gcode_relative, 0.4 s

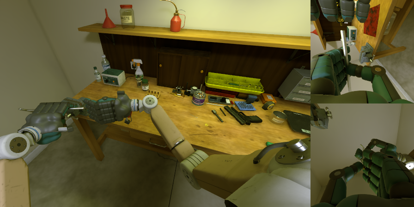R 626 8 291, 40 92 0, -91 40 11, 0, tips 0 -12 179, 43 13 184, 14 13 184, -14 13 184, -43 13 184. L 669 139 249, 81 -36 -46, -42 19 -89, 0, tips 0 -29 148, 43 -48 185, 14 -48 185, -14 -48 185, -43 -48 185. Camera 95 -39 694, 67 -36 -65, -46 -89 0

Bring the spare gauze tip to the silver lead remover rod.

T1 G91 G1 X1.2 Y1.4 Z0.0 A-2.4 B-6.0 C0.2 S0.3
